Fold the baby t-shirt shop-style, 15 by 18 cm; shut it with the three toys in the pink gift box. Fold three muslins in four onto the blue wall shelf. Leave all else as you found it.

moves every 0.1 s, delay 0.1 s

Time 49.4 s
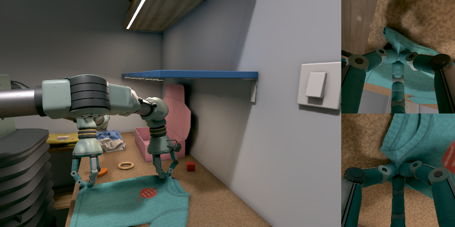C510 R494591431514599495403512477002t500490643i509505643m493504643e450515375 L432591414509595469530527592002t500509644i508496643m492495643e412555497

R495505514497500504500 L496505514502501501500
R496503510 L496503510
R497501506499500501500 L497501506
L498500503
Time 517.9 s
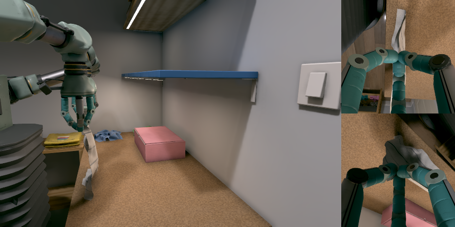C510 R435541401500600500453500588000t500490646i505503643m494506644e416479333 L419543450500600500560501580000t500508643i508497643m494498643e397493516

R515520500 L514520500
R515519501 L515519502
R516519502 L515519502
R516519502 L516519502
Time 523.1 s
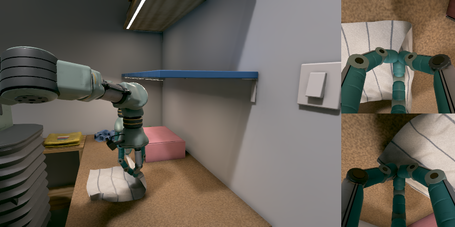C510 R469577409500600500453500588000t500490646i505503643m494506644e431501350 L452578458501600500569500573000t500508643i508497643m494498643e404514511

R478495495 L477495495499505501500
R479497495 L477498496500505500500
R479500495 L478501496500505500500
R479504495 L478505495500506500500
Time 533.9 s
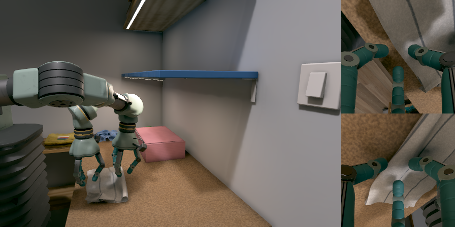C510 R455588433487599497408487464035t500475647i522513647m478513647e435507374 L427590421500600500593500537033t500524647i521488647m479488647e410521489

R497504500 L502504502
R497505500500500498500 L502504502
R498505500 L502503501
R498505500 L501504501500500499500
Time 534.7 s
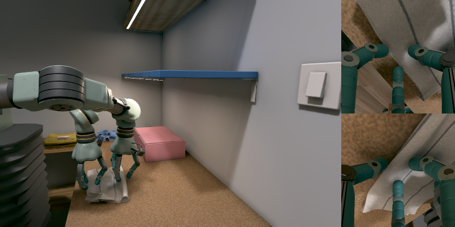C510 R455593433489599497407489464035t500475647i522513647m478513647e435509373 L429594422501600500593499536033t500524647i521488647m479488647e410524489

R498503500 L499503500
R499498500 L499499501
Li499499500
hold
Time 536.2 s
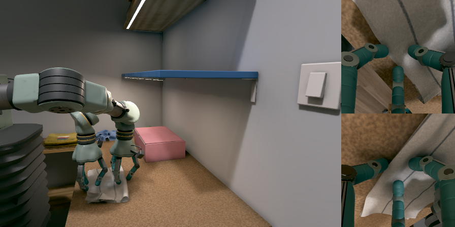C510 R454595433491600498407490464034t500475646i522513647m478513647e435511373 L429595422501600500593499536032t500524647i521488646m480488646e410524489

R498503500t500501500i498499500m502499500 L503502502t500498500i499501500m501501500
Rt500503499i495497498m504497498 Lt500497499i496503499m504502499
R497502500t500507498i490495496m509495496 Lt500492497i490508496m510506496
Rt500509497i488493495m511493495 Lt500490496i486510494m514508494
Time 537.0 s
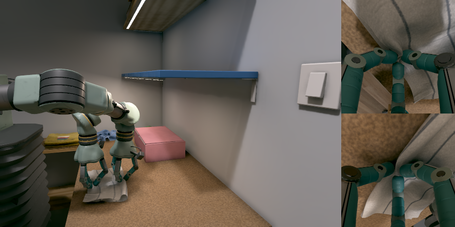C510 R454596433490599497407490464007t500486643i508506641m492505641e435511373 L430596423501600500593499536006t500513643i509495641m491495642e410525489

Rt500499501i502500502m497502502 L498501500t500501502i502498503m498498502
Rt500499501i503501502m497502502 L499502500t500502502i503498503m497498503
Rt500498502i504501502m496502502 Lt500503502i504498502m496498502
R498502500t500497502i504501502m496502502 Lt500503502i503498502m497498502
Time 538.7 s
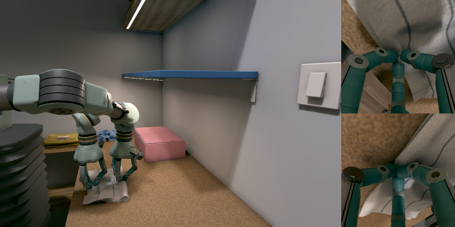C510 R454596433490599497407490464000t500490643i505501641m493505642e436511373 L430595422501600500593499536005t500512644i509496644m491495644e410524489

R497502500t500513493i485493490m517489488 L497502500t500487493i484508489m516509489
Rt500512494i486494491m516489489 Lt500488494i484508490m515508490
Rt500511494i487495492m514490490 Li486507491m514507491
Ri486494491m515490489 Li485508491m515507491
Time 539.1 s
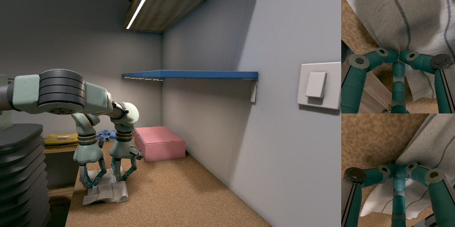C510 R454596433490599498407490464000t500491643i504501642m493506643e435511373 L430595422502600500593499536002t500510644i508496644m492497643e410525489

Rt500514492i483492488m518488486 Lt500484491i480511486m520510486
Rt500515491i482491487m520487485 Lt500483490i478512484m521511484
Rt500516491i481491486m520487484 L497502500t500482489i477512483m522511483
R497503499i481491485m520486484
L497502500
R497502499t500516490
L497502500
hold
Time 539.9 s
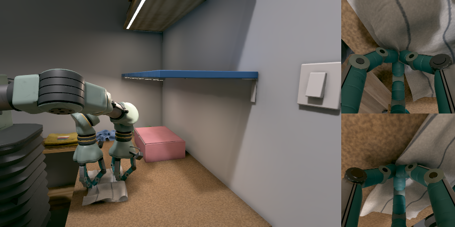C510 R453596433490600498407490464000t500491643i504500642m495505643e435511373 L430596422502600500593498536000t500510644i508497644m495497643e410525489

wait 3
R498500500 L497500500
R498496500 L496496500
R498489501499500500500 L496490500501499500500
R499481501 L496482500501499499500
R499475501499501500500 L495476499501500499500
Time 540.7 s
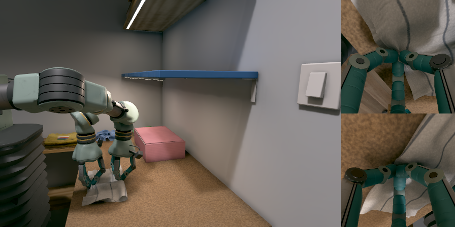C510 R453594433490599497407489464000t500491643i504500642m495506643e435510373 L429594422501600501593498537000t500510644i508497644m495497643e410524489

R499473500 L493473499500502499500
R498471498499502500500 L492472500500504500500
R497470497500504500500 L490471502500506500500
R496471495500506500500 L490471503500509500500
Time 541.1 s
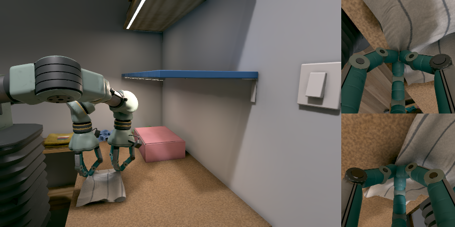C510 R452584432489599496407489466000t500492643i504501642m495506643e434504372 L427584422503600501594497533000t500510644i508497644m495497643e410517489

R496472494501507499500 L490473503500511500500
R496474494500508499500 L492475504500512500500
R497476493500509499500 L494477505500513500500
R498479492500510500500 L496479507500514501500
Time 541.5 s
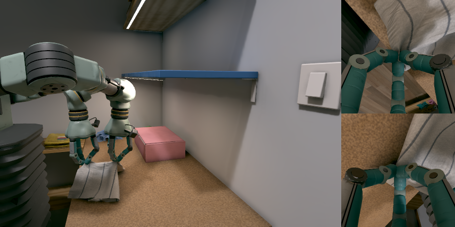C510 R451574430489599497404489475000t500492643i504501642m495506643e433498368 L424574423503600501598496520000t500510644i508497644m495497643e409509491

R498480491501512500500 L497480508500516501500
R499481489501513500500 L498482509500518501500
R499481488501514500500 L498482509500519500500
R498483488501515500500 L498483510500520500500
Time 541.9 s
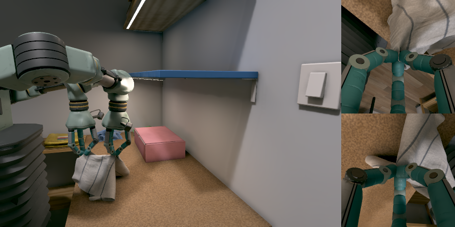C510 R450567426489599500401489490000t500492643i504501642m495506643e431494363 L424567426503600500600497498000t500510644i508497644m495497643e407503494

R498483488501515500500 L498484510500521500500
R498484488500515500500 L498485509500521500500m518512485
R498485489500515500500t500516490 L498485509500521500500
R497486490500516499500 L498486508500520500500
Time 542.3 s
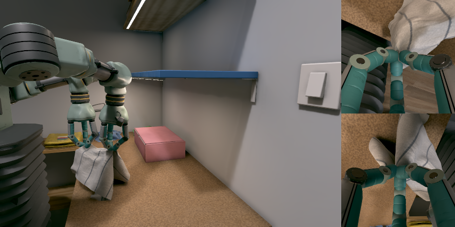C510 R450561421489599503401489512000t500492643i504501642m495507644e429491355 L424561430503600499595497468000t500510644i508498644m498496642e405496498

R496486491500515499500 L499487508500520500500
R496486491500515499500 L499488507500519500500
R495487491501515499500 L501488507501519499500
R495487492501515498500 L501488507501518498500
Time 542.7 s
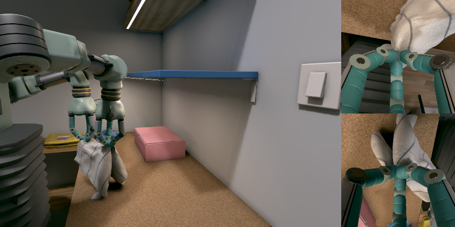C510 R448557419491599506405490529000t500492643i504501642m495507644e428489351 L424557432503600498585497447000t500510644i508498644m498496642e403493500

R494488492501515498500 L502488507501518498500
R493488492501515497500 L503488507501518498500
R492489492501515496500 L505489507502518497500
R492489492501515496500 L506490507502518497500
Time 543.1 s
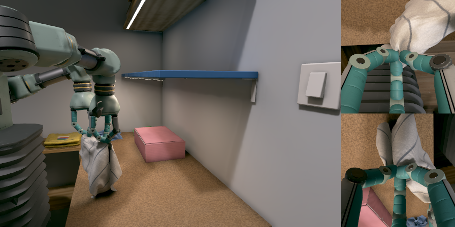C510 R446553416495600509412492547000t500492643i504501642m495507644e425487345 L426553434505600499569495428000t500510644i508498644m498496642e402489502

R491490492502516496500 L506490507502518496500
R490490493502516496500 L507490507502518496500
R490491493502516495500 L507491507503518496500
R490492494502514495500 L507492506503517496500
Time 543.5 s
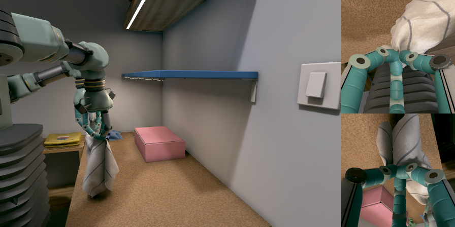C510 R443549413503599511423495563000t500492643i504501642m495507644e422485339 L429549436510599499549494413000t500510644i508498644m498496642e400486503

R491493495502512496500 L507494505503514496500
R493495497502509497500 L505495504502510497500
R495496498501506498500 L503497503501506498500
L501498503500503499500
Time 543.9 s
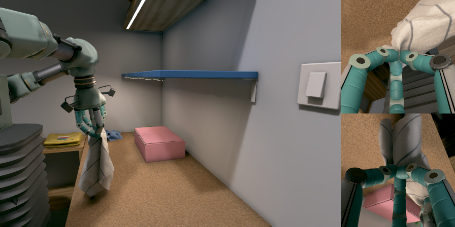C510 R441547411510599514433496574000t500492643i503501642m494507644e420484335 L431547437514599500533496406000t500510644i508498644m498496642e399483503

R498499499500502500500
R499499500500501500500
R499499500m520486483
hold
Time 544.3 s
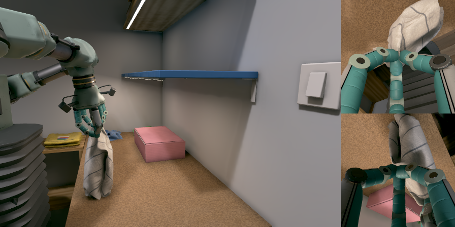C510 R441547411510599514434496575000t500492643i504501641m495505643e420484334 L432547438515599500531495405000t500510644i508498644m498496642e398483503

Rt500498503i503503505m498499503
hold
Rt500500502i502503504
Rt500503501i498500502m503498501
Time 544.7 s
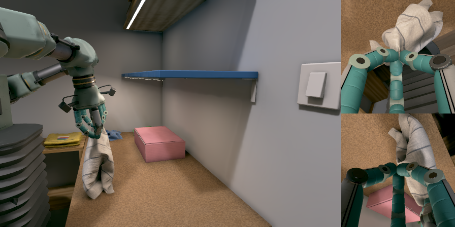C510 R441547411510599514434496575002t500489646i507503646m492505646e420484334 L432547438515599500531496405000t500510644i508498644m498496642e398483503

Rt500504500i496499500m504498500
Rt500505500m504498500
Rt500505498i494497497m506496497
Ri493496496m507496496
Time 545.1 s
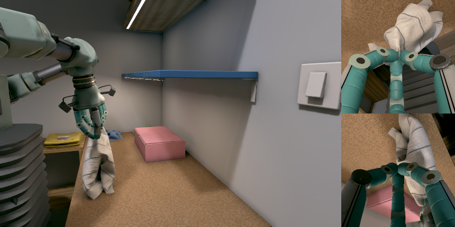C510 R441547411510599514434496575000t500492647i507504648m493504648e420484334 L432547438515599500531495405000t500510644i508498644m498496642e398483503

Rt500505497
hold
Rt500505498
hold
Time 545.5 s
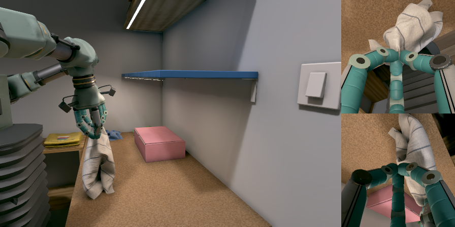C510 R441547411510599514434496575000t500492647i506503647m494504648e420484334 L432547438515599500531495405000t500510644i508498644m498496642e398483503

hold
hold
hold
hold
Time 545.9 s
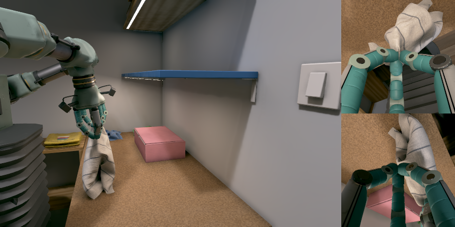C510 R441547411510599514434496575000t500492647i506503647m494504648e420484334 L432547438515599500531495405000t500510644i508498644m498496642e398483503

hold
Rt500504498
hold
Rm506496497
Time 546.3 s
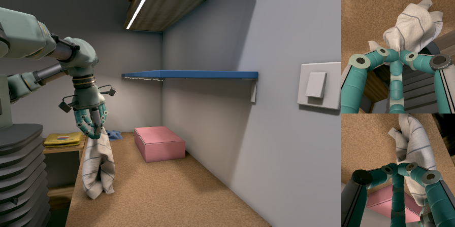C510 R441547411510599514434496575000t500492647i506503647m494504648e420484334 L432547438515599500531495405000t500510644i508498644m498496642e398483503

hold
hold
hold
Rm505496496
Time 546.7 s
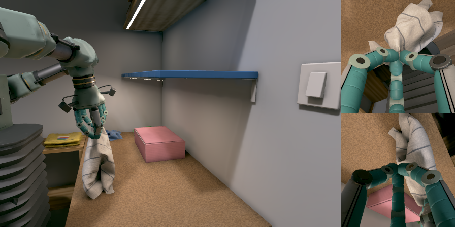C510 R441547411510599514434496575000t500492647i506503647m494504648e420484334 L432547438515599500531495405000t500510644i508498644m498496642e398483503

Ri494496496
hold
hold
Ri494497497
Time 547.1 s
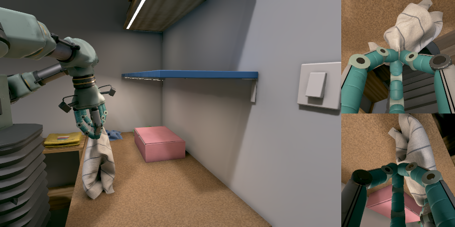C510 R441547411510599514434496575000t500492647i506503647m493503647e420484334 L432547438515599500531495405000t500510644i508498644m498496642e398483503

hold
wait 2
L498500503
R499499501500499500500t500504498i495497497 L498502507501500501500
R499500501499498500500t500502498i497498498m503498498 L497506515
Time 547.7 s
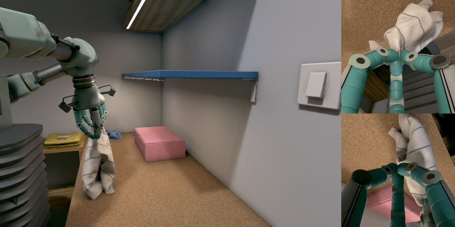C510 R441547411510599514434496575000t500492647i506503647m493503647e420484334 L432547438515599500531496405000t500510644i508498644m498496642e398483504

R499502502499497500500t500499499i501501499m499500499 L496509522500500502500
R499503502499496500500t500496499i505503499m495502499 L494512528500500502500
R500503503499495500500 L493514531501500502500
R500504503498494500500t500495500i505503500m495503500 L494516532501500502500
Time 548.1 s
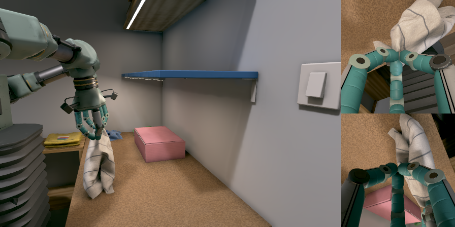C510 R441548411510599513431497572004t500490646i509505646m491504646e420485335 L430552447512599501531497405000t500510644i508498644m498496642e397485510

R500504503498494500500t500495500i505503500m496503500 L494516532501500502500
R500505504498494500500 L494517532501500503500
R501505504499494500500t500496500i503502500m497502500e503500508 L494517531
R501505505499494500500 L494518531501500502500
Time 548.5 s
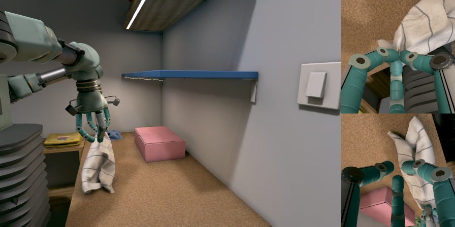C510 R441551412508599511425499567015t500484646i514508646m487507646e421485337 L429558459509600502531499405000t500510644i508498644m498496642e394489519

R501505506499494500500t500497500i503502500m497502500 L494518530501500502500
R501506508498493500500 L495519530502500502500
R501508508498492500500t500496500i503502500m496503500 L495520530502500502500
R501508509498492500500 L495520529502500502500
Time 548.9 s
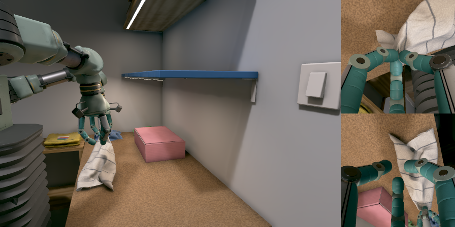C510 R442553415507599510420499560022t500481646i517509646m484509646e423485340 L427566470506600504531502405000t500510644i508498644m498496642e390494528

R501509510498492500500t500496500i504502500m496502500 L495520529501500502500
R501509511498492500500 L495519529501500502500
R501510511498492500500t500496500i504503500m496502500 L495519530501500502500
R501510511498492500500 L495518530502500502500
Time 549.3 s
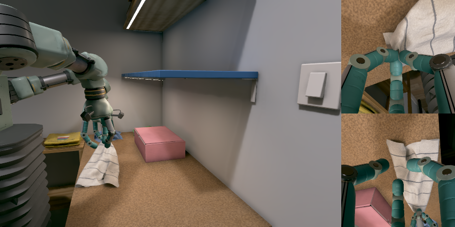C510 R443558419505600508413501550031t500476646i521512646m479512646e426487347 L425575483503600505531504405000t500510644i508498644m498496642e385499537

R500510510498492500500t500496500i504503500m496503500 L495517530
R501510510498493500500 L495517531501500501500
R500511511498493500500t500495500i504502500m496502500 L494517531501500502500
R500512512498492500500 L495516532502500502500
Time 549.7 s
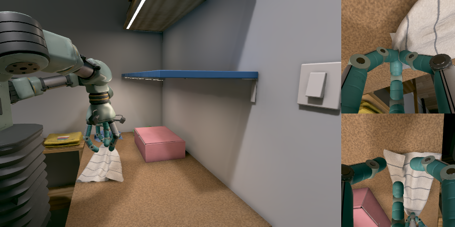C510 R444562423505600506409502542039t500472646i524514646m476514646e427488351 L424581494501600507531506405000t500510644i508498644m498496642e381502542

R500512512497492500500t500496500i504502500m496502500 L495514531
R500511511497493500500 L495513529501500501500
R499510510497494501500t500498500 L495511525501500501500
R500507507 L496507518501500501500
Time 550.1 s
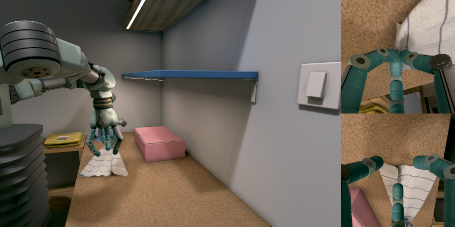C510 R444567427504600502405503533048t500468646i528516646m472516646e429490358 L422587506499600508531508405000t500510644i508498644m498496642e376506547

R500504504499498500500 L498504511
L499501505
R499500499500499500500
hold
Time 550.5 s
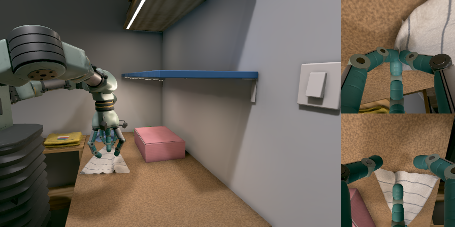C510 R444568429503600501405503530049t500467646i528516646m472516646e430491361 L422589510498600509531509405000t500510644i508498644m498496642e373507549

hold
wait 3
L499499497
hold
hold
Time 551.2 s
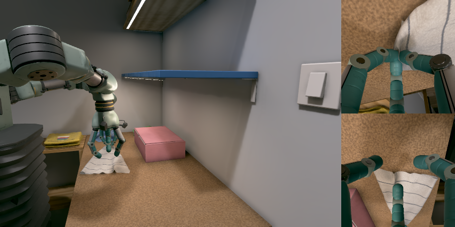C510 R444568429503600501404502529050t500467646i528516646m472516646e430491361 L422589510498600509531509405000t500510644i508498644m498496642e373507549

L500498499
hold
hold
R501501503501502500500t500502500i498499500m502499500
R504504509501505501500t500506499i493496498m507496498
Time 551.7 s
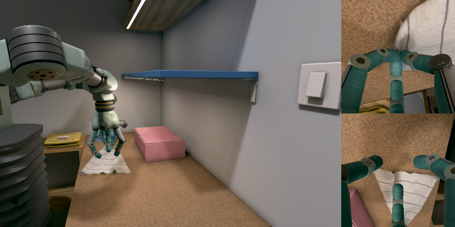C510 R444568429503600501405502530049t500467646i528516646m472516646e430491361 L422589510498600509531509405000t500510644i508498644m498496642e373507549

R507509517501509503500t500502500i497498500m503499500
R510513524501513504500t500507498i491495497m509495497
R511516527501515504500t500501500i500500501m500500501
R510518527501515503500t500506499i493496498m507496498
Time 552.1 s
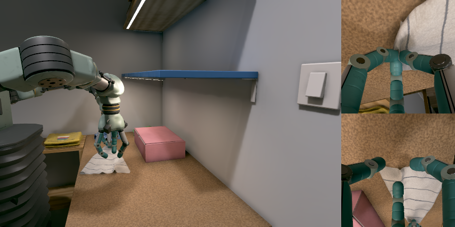C510 R448573436499600502409498542036t500473645i522513645m478513645e432495367 L422589510498600509531509405000t500510644i508498644m498496642e373507549

R509519525501515502500t500498501i502501501m498501501
R509520525501516501500t500504499i494496498m506496498
R508521523501516500500t500500501i502501502m498501502
R507522522500516500500t500503500i497499500m503499500
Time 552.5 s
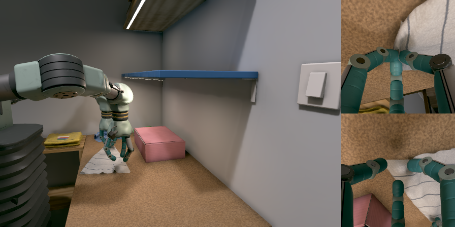C510 R452581447497600503420495560030t500475645i519511644m481511644e434502378 L422589510498600509531509405000t500510644i508498644m498496642e373507549

R505518516500513500500t500500501i502502502m498502502
R504513511500509500500t500503500i495497499m505497499
R502506505500505500500t500498501i502501501m498501501
Rt500499501
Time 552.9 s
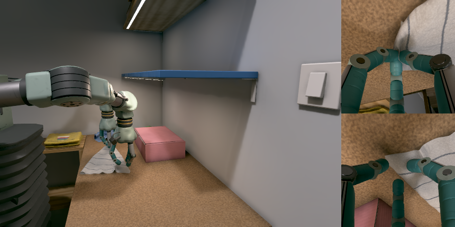C510 R454587453497600503430495571027t500477646i518511646m482511646e434509385 L422589510498600509531509405000t500510644i508498644m498496642e373507549

hold
hold
hold
R498504499
R497509500
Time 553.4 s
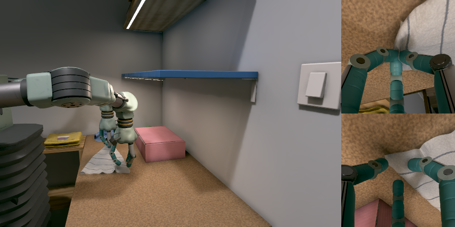C510 R454588453497600503431495572032t500475647i521512646m479512646e434510386 L422589510498600509531509405000t500510644i508498644m498496642e373507549

R497513501
R497512501
R498508500
hold
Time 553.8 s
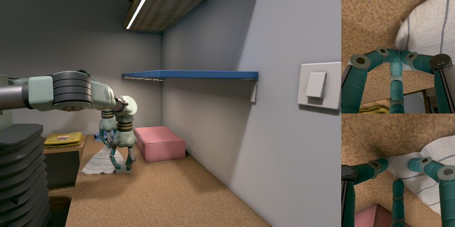C510 R453592454497600503431495572033t500476647i521512646m479512646e434512387 L422589510498600509531509405000t500510644i508498644m498496642e373507549

hold
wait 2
R499499499
R499501499
R499502499
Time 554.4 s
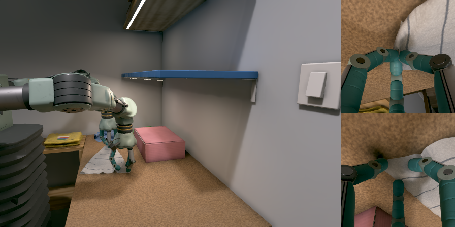C510 R453594454497600503431495572033t500476647i521512646m479512646e434513387 L422589510498600509531509405000t500510644i508498644m498496642e373507549

R499502499
R499502499
R499502499
R499502499
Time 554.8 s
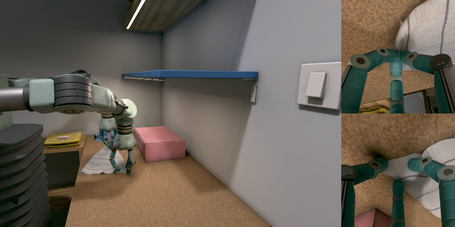C510 R453595454497600503431495572032t500476647i521512646m479512646e434514388 L422589510498600509531509405000t500510644i508498644m498496642e373507549

R499499499
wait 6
R499500498
R499501499t500499500
R499502499
R499503499t500501500i499499500m501499500
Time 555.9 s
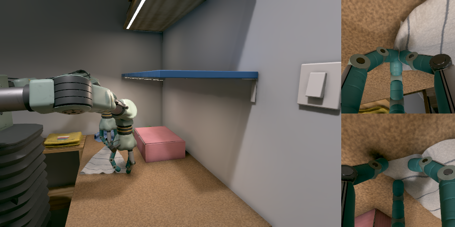C510 R453595454497600503431495572032t500476646i521512646m479512646e434514388 L422589510498600509531509405000t500510644i508498644m498496642e373507549

Rt500504499i496498499m504498499
Rt500507497i491495496m509495496
Rt500510496i488493494m512493494
Rt500510497i489494495m511494495
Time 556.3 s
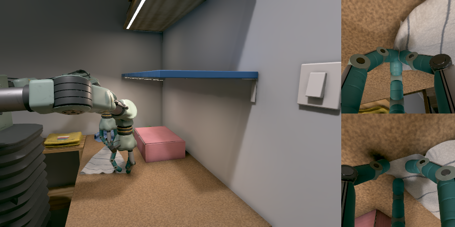C510 R453595454497600503431496572021t500480645i515509644m484509644e434514388 L422589510498600509531509405000t500510644i508498644m498496642e373507549

Rt500508498i491495496m509494496
R498500499i496497498m505497498
Rt500501501i500500501m501499501
R499502499t500499501i502502502m499501502
Rt500497502i503503503m497502503
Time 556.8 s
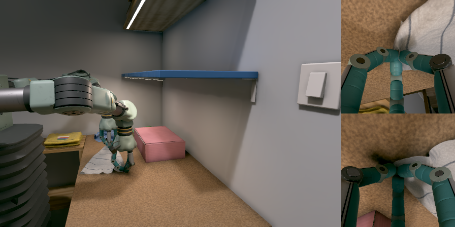C510 R453596454497600503431495572005t500488643i508504641m492505642e434515388 L422589510498600509531509405000t500510644i508498644m498496642e373507549

R499503499i503503503m496502503
Rt500496503i504502503m496502503
Ri503502502m496502502
R499502499t500495503i504502502m495502502
Rt500494503i504503502m495502502
Ri505503503m495502503
hold
R499502498t500498502i500500501m500500501
Rt500502500i495497498m504497498
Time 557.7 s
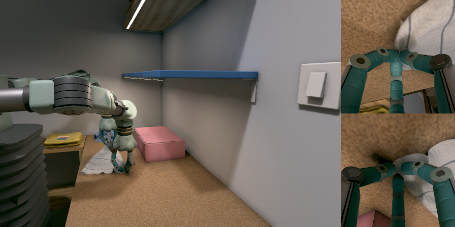C510 R453596454497600503431495572011t500487644i512506645m488507645e434515388 L422589510498600509531509405000t500510644i508498644m498496642e374507549

Rt500507497i489494494m510494494
Rt500510495i485492491m514491491
Rt500511495i486492491m514491491
R498501499t500512494i485493490m517491490
